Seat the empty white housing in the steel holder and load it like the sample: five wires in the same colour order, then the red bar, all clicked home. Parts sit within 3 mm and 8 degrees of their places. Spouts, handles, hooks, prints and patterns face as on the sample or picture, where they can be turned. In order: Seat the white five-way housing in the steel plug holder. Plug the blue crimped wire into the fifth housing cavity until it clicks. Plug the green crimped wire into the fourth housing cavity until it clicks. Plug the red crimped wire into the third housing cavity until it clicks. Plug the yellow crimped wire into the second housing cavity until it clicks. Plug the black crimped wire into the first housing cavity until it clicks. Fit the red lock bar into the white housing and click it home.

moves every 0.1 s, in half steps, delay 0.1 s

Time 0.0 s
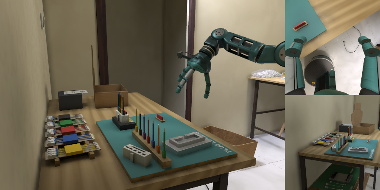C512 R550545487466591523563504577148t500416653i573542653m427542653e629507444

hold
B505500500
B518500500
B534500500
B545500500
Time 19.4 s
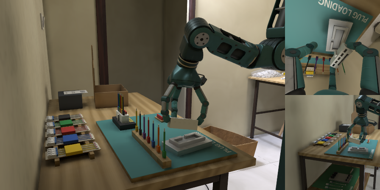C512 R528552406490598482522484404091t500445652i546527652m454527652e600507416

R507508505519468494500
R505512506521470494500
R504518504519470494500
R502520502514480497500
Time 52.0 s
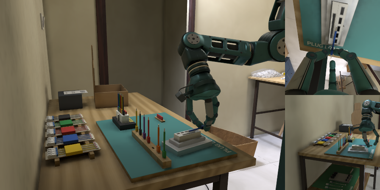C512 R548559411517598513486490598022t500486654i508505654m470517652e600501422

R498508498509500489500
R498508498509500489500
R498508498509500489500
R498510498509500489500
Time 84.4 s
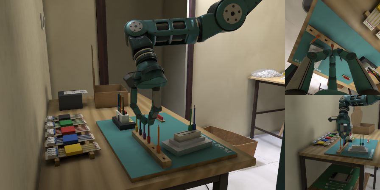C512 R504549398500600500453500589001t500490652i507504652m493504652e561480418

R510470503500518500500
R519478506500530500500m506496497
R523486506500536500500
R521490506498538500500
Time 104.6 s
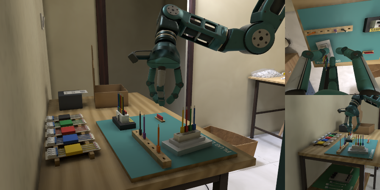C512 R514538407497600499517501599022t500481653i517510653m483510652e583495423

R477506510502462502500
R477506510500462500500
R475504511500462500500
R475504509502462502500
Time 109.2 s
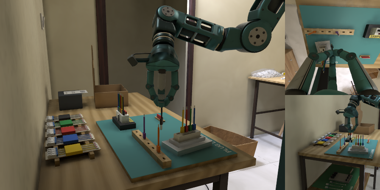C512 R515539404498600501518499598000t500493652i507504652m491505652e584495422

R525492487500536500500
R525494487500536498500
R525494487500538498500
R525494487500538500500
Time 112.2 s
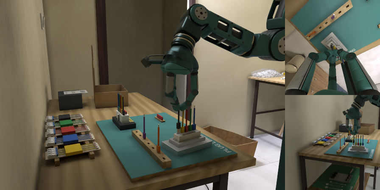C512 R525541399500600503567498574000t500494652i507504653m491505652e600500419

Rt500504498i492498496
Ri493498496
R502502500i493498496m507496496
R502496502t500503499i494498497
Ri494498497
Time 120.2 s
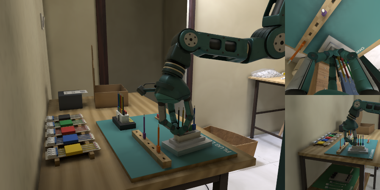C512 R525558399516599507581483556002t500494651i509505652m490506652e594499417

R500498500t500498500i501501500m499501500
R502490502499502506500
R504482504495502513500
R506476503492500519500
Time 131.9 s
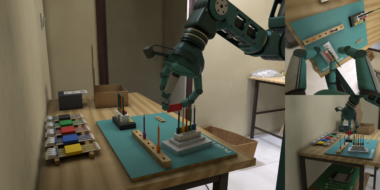C512 R522539395478591537552479583046t500466652i522512650m470518652e604501415

R545562530m506494498
R537552524m506494498
R524536516m506494498
R515522511m506494498
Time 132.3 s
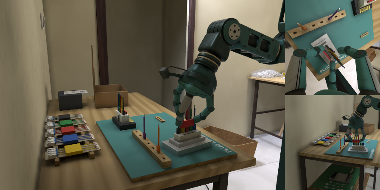C512 R531551401478590537552479583046t500466652i522512650m470518652e614503420

R507510505m506494498
Rm506494498
Rm506494498
Rm506494498
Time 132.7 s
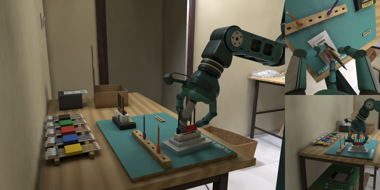C512 R532553402478590537552479583046t500466652i522512650m470518652e615503420

Rm506493498
Rm506493498
Rm506493498
Rm506493498
Rm506493498
Rm506493498
R500500500500502500500m506493498
R500504502502502500500m506493498
R500506504504502502500m506493498
R500506504m506493498
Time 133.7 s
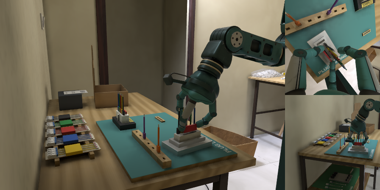C512 R532553402479590538553478582046t500466652i522512650m470518652e615503420

R500506502m506493498
R500506500m506493498
R500508500m506493498
R500508500m506493497
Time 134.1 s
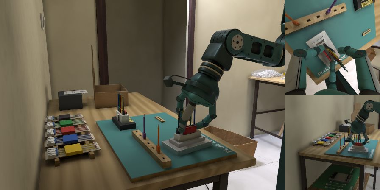C512 R532555402478590539553478582046t500466652i522512650m470518652e615503420

R500508500m506493498
Rm506493498
Rt500505499m506493498
Rm506493498
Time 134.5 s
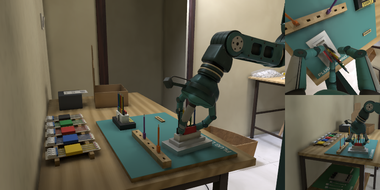C512 R532555402478590539553478582046t500466652i522512650m470517652e615503420

Rm506493498
Rm506493498
R500500500m506493498
R500496500m505493498
R500496500m505493498
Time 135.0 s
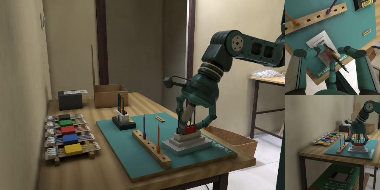C512 R532555402478590539553478582046t500465652i522512650m470517652e615503420

R498498502500498500500t500506498m505493498
R500498502m505493498
Rm505493498
Rm505493498
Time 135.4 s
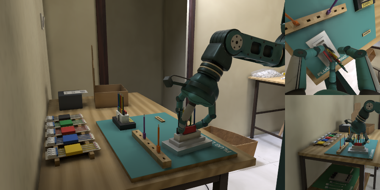C512 R532554403478590538553478582046t500465652i522512650m470517652e615503420

Rm505493498
Rm505493498
R500504500m505493498
R500506500m505493498
R500508500m505493498
R500506500m505493498
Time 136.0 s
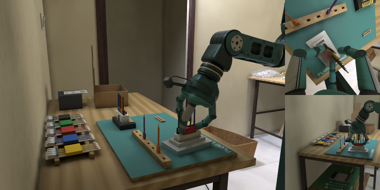C512 R532555403478590538553478582046t500466652i522512650m470517652e615503420

R500504500m505493498
Rm505493498
Rm505493498
Rm505493498
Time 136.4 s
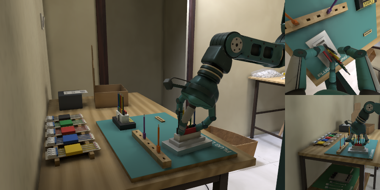C512 R532556403478590538553478582046t500466652i522512650m470518652e615503420

Rt500505499m504494499
Rt500502500m501498500
Rt500499500m499500500
Rt500498500i501501500
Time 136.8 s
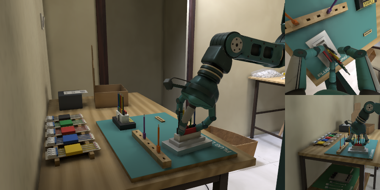C512 R532556403478590538553478582047t500465652i522512650m469518652e615503420

Rt500498500i502501500m499501500
Rt500497500i503502500m498501500
Rt500497500i503502500m497502500
Rt500496500
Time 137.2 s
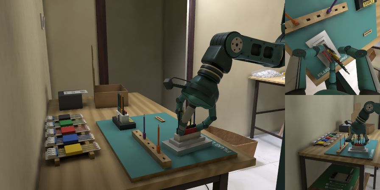C512 R532556403478590538553478582051t500463652i524514650m467519652e615503420

hold
Rt500497500m498501500
R500500500m498501500
R500490500
R498478498
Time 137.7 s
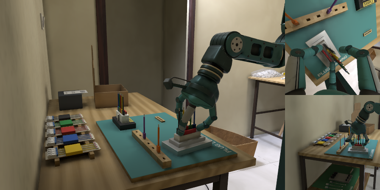C512 R532556403478590538553478582056t500460652i525515650m465520652e615503420

R483478492t500501500i506503501m501499500
R471486487i507504502
R464496484i507504502
R468506485
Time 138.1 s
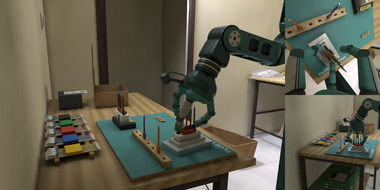C512 R528552401478590538553478582060t500460652i530517651m466520652e610502418

R483514492i503502501
R496518496
R502516500
R502518500t500500501
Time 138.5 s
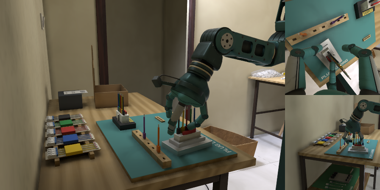C512 R525554399478590539553477582061t500460652i534519653m467519651e608502417

R500518500m498501503
hold
Rm495503504
Rm494503504
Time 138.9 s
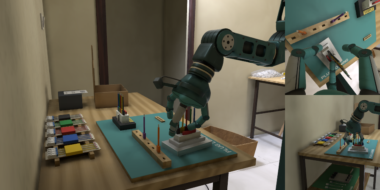C512 R526554399479590539552477582059t500460653i534520653m470518650e608502417

R496514500t500498500i502501500m491505504
R496502500t500492500i507504500m485509504
R496486500t500487500i512507500m477513503
R500472502496500502500m475514502
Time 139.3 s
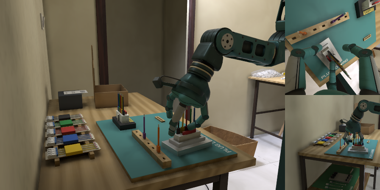C512 R525554399479590538552477582064t500458653i536521653m468519652e607502417

R506456503488498503500m482510499
R515440507478496502500m500500499
R521432510470496501500m507496499
R523430510466496501500m509495499
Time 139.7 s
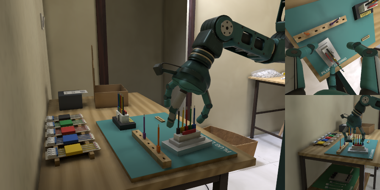C512 R527543400477593527551488585095t500447653i546526653m447531653e611502419

R519432508464496502500
R517436508468496501500
R517444506472496501500
R515460505480498500500
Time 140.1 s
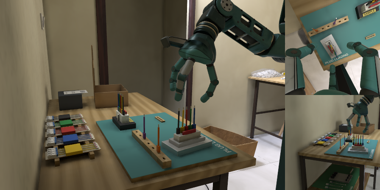C512 R531529401475597503548510587090t500447653i546527653m454527652e614503422

R508476503488500499500
R502490502494500499500
hold
hold
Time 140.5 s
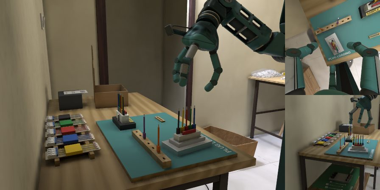C512 R533524401475597494547518586090t500447653i546527653m454527652e614503422

hold
hold
hold
hold
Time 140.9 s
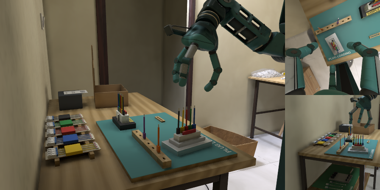C512 R533524401475597494548517586090t500447653i546527653m454527652e614503422

hold
hold
hold
hold
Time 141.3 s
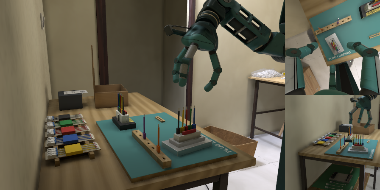C512 R533524401475597494548517586090t500447653i546527653m454527652e614503422

hold
hold
hold
hold
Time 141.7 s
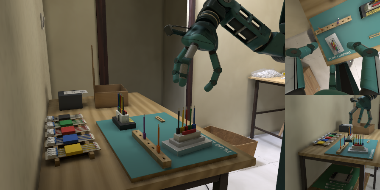C512 R533524401475597494548517586090t500447653i546527653m454527652e614503422

done
